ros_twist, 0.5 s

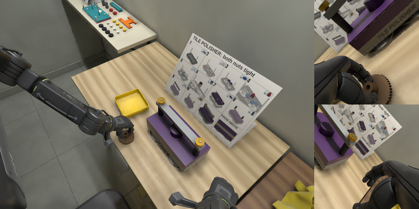R 402 -230 173, 0 0 -100, 96 26 0, 42, tips 13 12 104, 20 67 106, 6 67 105, -8 34 56, -18 33 50. L 349 149 26, 0 1 -100, -100 -3 0, 18, tips 13 -23 105, 20 -54 106, 5 -54 105, -8 -34 55, -18 -33 50. Base. Camera 213 -239 724, 38 49 -79, 80 -60 0

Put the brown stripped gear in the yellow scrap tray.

right_twist: {linear: {x: 0.000, y: 0.000, z: 0.000}, angular: {x: 0.00, y: 0.00, z: 0.00}}
right_gripper: {position: 0.042}
right_thumb: {thumb_x: 0.000, thumb_y: 0.000, thumb_z: 0.000}
right_index: {index_x: 0.000, index_y: 0.000, index_z: 0.000}
right_middle: {middle_x: 0.000, middle_y: 0.000, middle_z: 0.000}
right_ring: {ring_x: 0.000, ring_y: 0.000, ring_z: 0.000}
right_little: {little_x: 0.000, little_y: 0.000, little_z: 0.000}
left_twist: {linear: {x: 0.000, y: 0.000, z: 0.013}, angular: {x: 0.00, y: 0.00, z: 0.00}}
left_gripper: {position: 0.000}
left_thumb: {thumb_x: 0.003, thumb_y: -0.025, thumb_z: -0.008}
left_index: {index_x: -0.001, index_y: 0.011, index_z: -0.004}
left_middle: {middle_x: -0.001, middle_y: 0.010, middle_z: -0.005}
left_ring: {ring_x: 0.000, ring_y: 0.000, ring_z: -0.004}
left_little: {little_x: 0.002, little_y: 0.000, little_z: -0.004}
cmd_vel: {linear: {x: 0.000, y: 0.000}, angular: {z: 0.000}}
